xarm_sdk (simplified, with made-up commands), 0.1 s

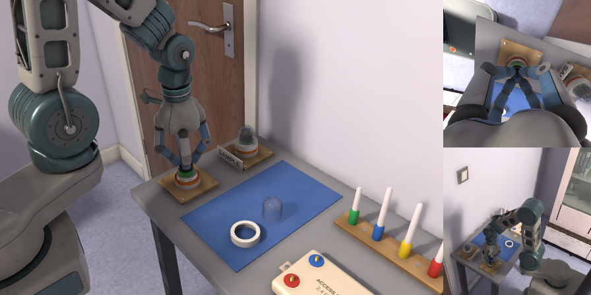R 464 58 75, 0 0 -100, 87 -49 0, 18, tips 0 -18 157, 19 0 157, 0 19 157, -19 0 157. Camera 75 -551 591, 52 64 -56, 75 -66 -4
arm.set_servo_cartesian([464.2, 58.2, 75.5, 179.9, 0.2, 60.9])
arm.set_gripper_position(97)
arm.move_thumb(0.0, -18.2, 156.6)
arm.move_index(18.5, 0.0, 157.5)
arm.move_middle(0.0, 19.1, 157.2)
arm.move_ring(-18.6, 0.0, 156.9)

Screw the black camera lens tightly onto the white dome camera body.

arm.set_servo_cartesian([464.6, 57.9, 75.3, 179.9, 0.2, 50.0])
arm.set_gripper_position(18)
arm.move_thumb(0.0, -9.7, 152.4)
arm.move_index(1.5, 0.0, 149.2)
arm.move_middle(0.0, 3.4, 149.3)
arm.move_ring(-2.9, 0.0, 149.0)
